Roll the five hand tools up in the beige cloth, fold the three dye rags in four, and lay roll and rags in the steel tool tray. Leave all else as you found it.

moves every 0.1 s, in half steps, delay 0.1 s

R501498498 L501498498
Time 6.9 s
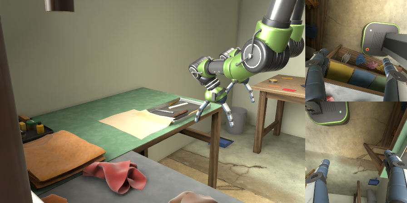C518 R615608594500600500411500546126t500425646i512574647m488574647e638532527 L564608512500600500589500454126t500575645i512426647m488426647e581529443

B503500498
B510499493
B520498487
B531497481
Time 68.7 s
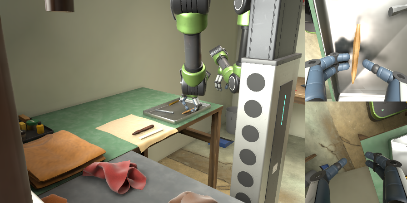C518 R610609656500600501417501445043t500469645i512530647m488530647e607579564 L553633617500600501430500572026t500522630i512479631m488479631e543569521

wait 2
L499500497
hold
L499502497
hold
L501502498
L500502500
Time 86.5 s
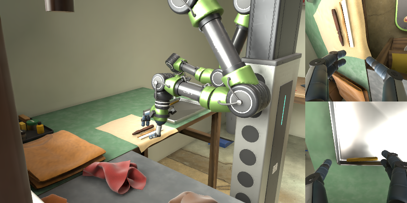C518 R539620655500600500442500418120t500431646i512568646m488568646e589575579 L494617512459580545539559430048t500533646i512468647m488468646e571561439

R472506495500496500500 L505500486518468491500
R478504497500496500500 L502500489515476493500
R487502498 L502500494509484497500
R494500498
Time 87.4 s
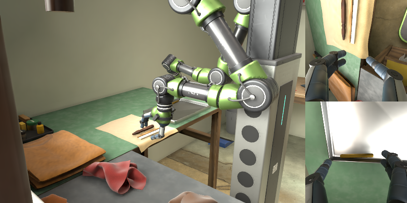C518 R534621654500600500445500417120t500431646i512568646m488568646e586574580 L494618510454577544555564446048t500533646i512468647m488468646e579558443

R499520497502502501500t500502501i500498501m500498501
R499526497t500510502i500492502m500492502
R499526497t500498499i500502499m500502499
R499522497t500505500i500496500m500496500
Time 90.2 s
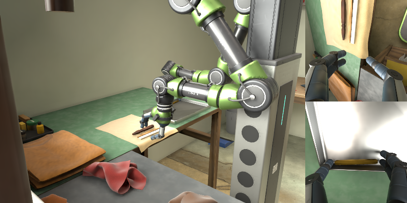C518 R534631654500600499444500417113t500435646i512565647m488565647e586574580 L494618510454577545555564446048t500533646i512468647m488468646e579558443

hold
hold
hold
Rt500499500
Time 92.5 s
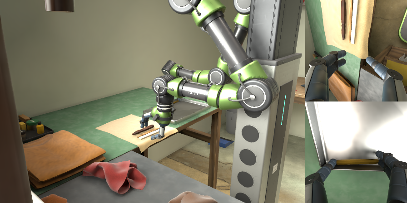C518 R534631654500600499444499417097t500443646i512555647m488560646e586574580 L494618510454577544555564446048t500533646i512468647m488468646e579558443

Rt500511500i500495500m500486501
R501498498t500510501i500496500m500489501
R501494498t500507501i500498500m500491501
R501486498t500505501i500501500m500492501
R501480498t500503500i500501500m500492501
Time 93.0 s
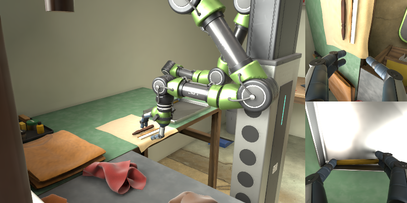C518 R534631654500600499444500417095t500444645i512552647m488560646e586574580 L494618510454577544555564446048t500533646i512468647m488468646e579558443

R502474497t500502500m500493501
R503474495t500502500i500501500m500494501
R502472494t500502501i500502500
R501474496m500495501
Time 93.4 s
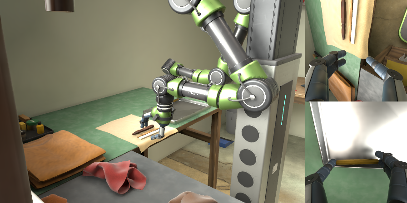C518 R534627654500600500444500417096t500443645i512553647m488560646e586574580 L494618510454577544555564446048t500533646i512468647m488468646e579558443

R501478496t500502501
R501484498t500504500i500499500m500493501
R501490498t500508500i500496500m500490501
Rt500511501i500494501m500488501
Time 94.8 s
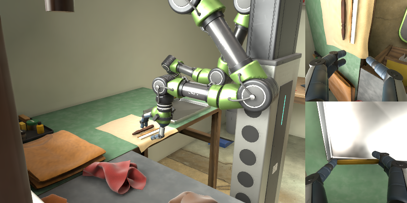C518 R534622653500600500444500417090t500445645i512545647m488560646e586574579 L494618510454577544555564446048t500533646i512468647m488468646e579558443

Rt500506501i500504500m500486502
Rt500505501i500506500m500488502
Rt500504500i500506499m500489501
Rm500490501
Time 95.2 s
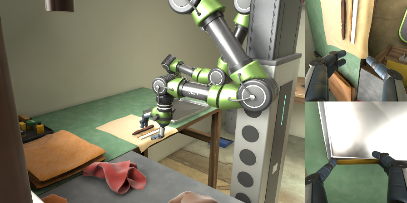C518 R534622653500600500444500417092t500444645i512547647m488560646e586574579 L494618510454577544555564446048t500533646i512468647m488468646e579558443

Rt500508501i500499500m500486501
Rt500511501i500497500m500485501 L501500498
Re501490498 Le500490500
R501500498t500510500m500487501e501480498 Le499482502
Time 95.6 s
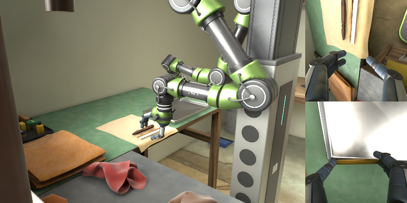C518 R534622653500600500444500417093t500444645i512548647m488560646e586574580 L494618510454577544555564446048t500533646i512468647m488468646e579558443

Rt500508500i500500501m500488501e501470498 L501500498e497472501
Rt500507500i500502500m500488501e501464498 Le496466502
Rt500505501i500503500m500489501e501458498 L501502498e496460502
Rt500504501i500503500m500490501e501452498 Le495456504
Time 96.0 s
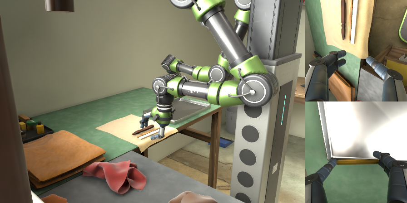C518 R534622653501600500444500417093t500444645i512548647m488560646e586570579 L494618510454577544555564446048t500533646i512468647m488468646e579554443

Rt500503501i500503500m500491501e500448500 Le495454504
Rt500506501i500501500m500489502e500446500 Le494454505
Rt500510501i500497500m500486502e499446502 Le492454504
Rt500515501i500493500m500483502e499448502 L501498498e492456504
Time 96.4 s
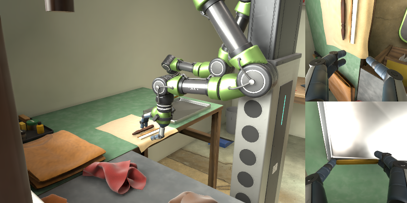C518 R534622653501600499444500417095t500443645i512551647m488559646e586562579 L494618510454577545555564446048t500533646i512468647m488468646e578547444

R501496498t500517500i500492500m500482501e498452503 Le492460504
Rt500515500i500495500e498458503 Le492466504
Rt500511500i500499500m500484501e498464503 Le495472504
Rt500506501i500504500m500486502
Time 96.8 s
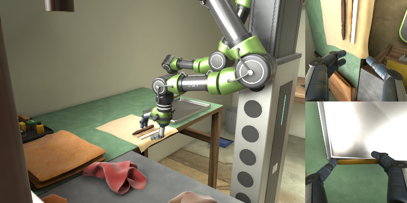C518 R534622653501600500444500417089t500446645i512544647m488561646e585554580 L494618510454577545555564446048t500533646i512468647m488468646e577540445

Rt500504501i500506500m500487502e499482502 L501496498e496486502
Rt500503501i500507500m500489502 L501498498
Rt500503501m500491501
Rt500507501i500501500m500487501
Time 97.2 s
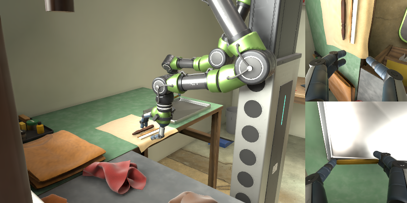C518 R534622653500600500444500417094t500443645i512550647m488560646e585550580 L494618510454577545555564446048t500533646i512468647m488468646e576537446

Rt500512501i500496500m500484501
Rt500518500i500491500m500481501
Rt500519500i500491500m500480501
Rt500516500i500495500m500482501
R498496492t500510500i500501500m500484501
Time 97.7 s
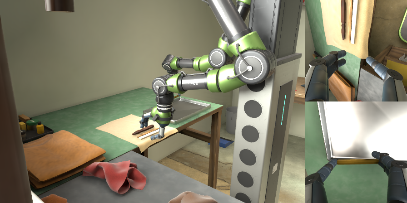C518 R534622653500600500444500417089t500446645i512544647m488560646e585550580 L494618510454577545555564446048t500533646i512468647m488468646e576537446

R494496481500502500500t500506501i500505500m500486502
R487498462t500504501i500507500m500487502
R481498443t500503501i500507500m500488502
R474498429500502500500m500490501
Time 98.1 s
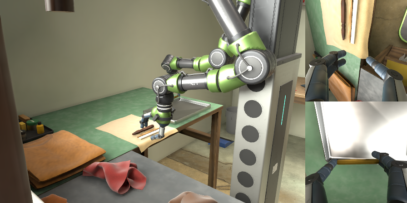C518 R533622651500600500443500418092t500445645i512546647m488560646e585551579 L494618510454577544555564446048t500533646i512468647m488468646e576537446

R472498420t500507500i500501499m500487501
R469498418499502502500t500512500i500496500m500484501
R470500416499502502500t500518500i500491500m500480501
R470500416t500516500i500494500m500482501
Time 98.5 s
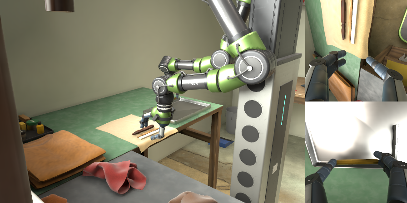C518 R528622639500600500443500418093t500444645i512549647m488559646e586552574 L494618510454577545555564446048t500533646i512468647m488468646e576537446

R470500416500502500500t500511501i500499500m500485501
R467498417t500507501i500504500m500486502
R467498417500502500500t500505501i500506500m500488502
R469498418499502502500t500504501i500506500m500489502
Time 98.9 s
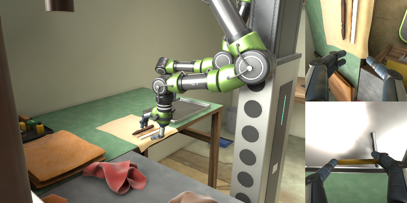C518 R523622625500600500442500419090t500445645i512545647m488561646e587553570 L494618510454577545555564446048t500533646i512468647m488468646e576537446

R470500416499504502500t500503501i500505500m500490501
R470500416t500505501i500502500m500488501
R469498418t500510501i500498500m500486501
R469498418t500516500i500493500m500483501
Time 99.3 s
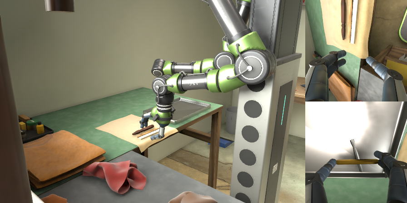C518 R517622611500600500440500420095t500443645i512551647m488559646e586553567 L494618510454577545555564446048t500533646i512468647m488468646e576537446

R469498418500502500500t500519500i500491500m500480501
R470500416t500516500i500494500m500482501
R469500418t500511501i500499500m500484502
R469500418497502501500t500507501i500504500m500486502
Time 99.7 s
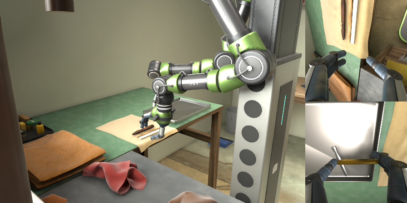C518 R512622598500600501440500420089t500446645i512543647m488561646e584552564 L494618510454577545555564446048t500533646i512468647m488468646e576537446

R469498418t500505501i500506500m500487502
R469498418497502501500t500503501i500507500m500488502
R470498416500502500500t500503500m500490501
R469498418500502500500t500505500i500502500m500488501
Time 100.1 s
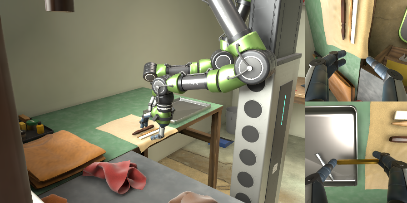C518 R506622584500600500439500421093t500444645i512548647m488560646e580551561 L494618510454577545555564446048t500533646i512468647m488468646e576537446

R470498416t500510500i500498500m500485501
R470500416499502502500t500516501i500493500m500482501
R469498418t500515501i500494500
R469500418497504501500t500512501i500497500m500485501
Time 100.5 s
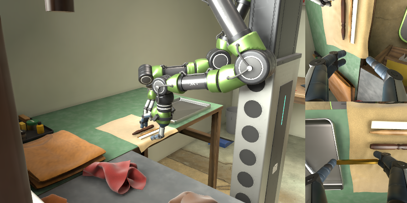C518 R501622571500600501438500422092t500444645i512548647m488559646e575550558 L494618510454577545555564446048t500533646i512468647m488468646e576537446

R469498418t500508501i500502500m500487502
R472500417t500505501i500505500m500488502
R471502419500502500500t500504501i500506500m500489502
R474510424500504500500m500490501
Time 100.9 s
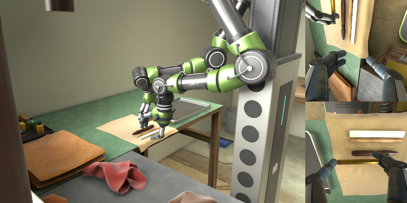C518 R495622557500600500437500423092t500444645i512547647m488560646e568547554 L494618510454577545555564446048t500533646i512468647m488468646e576537446

R478518434t500508500i500501500m500487501
R487522452t500513500i500495500m500484501
R492522473t500519500i500491500m500480501
R498516489t500516500
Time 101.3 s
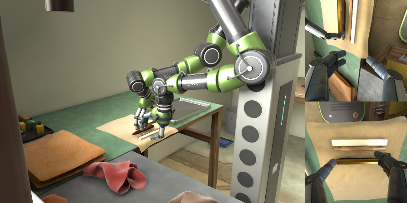C518 R491625546500600500435500424093t500444645i512549647m488559646e560542549 L494618509454577545555564446048t500533646i512468647m488468646e576537446

Rt500511501i500499500m500484501
Rt500507501i500504500m500486502
Rt500505501i500506500m500487502
Rt500504501i500506500m500489502
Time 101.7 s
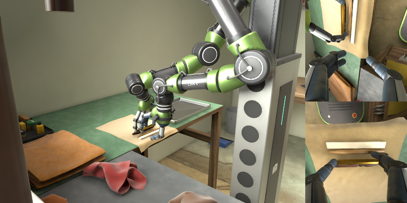C518 R491627544500600500435500424090t500445645i512544647m488561646e558541548 L494618510454577545555564446048t500533646i512468647m488468646e576537446

Rt500504501i500505500m500490501
Rt500506501i500502500m500488501
Rt500510501i500498500m500485501
Rt500516500i500493500m500482501
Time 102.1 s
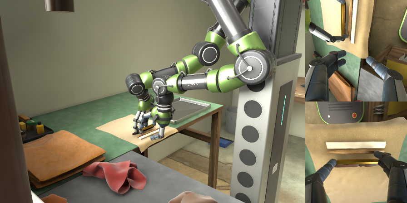C518 R491627544500600500435500424094t500443645i512550647m488559646e558541548 L494618509454577545555564446048t500533646i512468647m488468646e576537446

Rt500519500i500491500m500480501
R503498502t500516500i500494500m500482501
Rt500511501i500501500m500484502
Rt500507501i500505500m500486502
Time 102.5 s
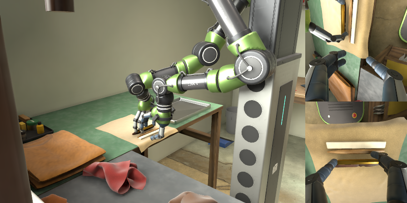C518 R491627545500600500435500424088t500446645i512542647m488561646e559541548 L494618509454577545555564446048t500533646i512468647m488468646e576537446

Rt500505501i500507500m500487502
R502498501t500503500i500506499m500488501
Rm500489501
Rt500506501i500501500m500486502
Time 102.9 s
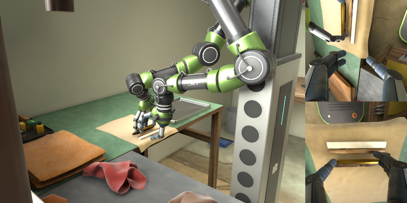C518 R491627545500600500435500424093t500444645i512549647m488560646e559541548 L494618510454577545555564446048t500533646i512468647m488468646e576537446

R502500501t500510501i500498500m500486501
R502502501
R501502498t500511501i500497500m500486501
Rm500487501
Rt500509500i500500501
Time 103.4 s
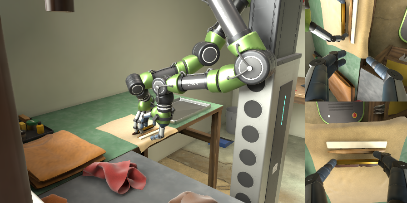C518 R491628545500600500435500424093t500444645i512548647m488559646e558541548 L494618510454577545555564446048t500533646i512468647m488468646e576537446

Rt500507500i500501500m500488501
Rt500506500i500502500m500489501
Rt500505501i500502500
R503500502t500504501m500492501
Rt500502500i500501500m500497500
Rt500500499i500499500m500501500
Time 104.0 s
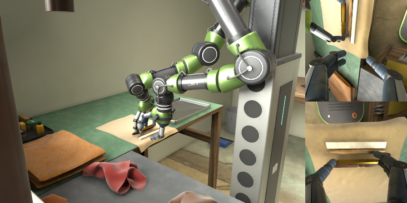C518 R491628545500600500435500424094t500443645i512549647m488560646e558541548 L494618510454577545555564446048t500533646i512468647m488468646e576537446

Rt500499500i500501500m500502500
Rt500497500i500503500m500503500
Rt500496500i500505500m500504500
Rt500490501i500515500m500509501
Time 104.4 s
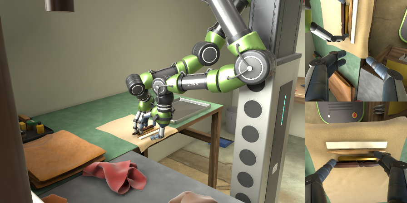C518 R491628545500600500435500424097t500442645i512550647m488562646e558541548 L494618509454577545555564446048t500533646i512468647m488468646e576537446

Rt500492501m500505501
Ri500510499m500500501
Rt500499500i500504499
hold
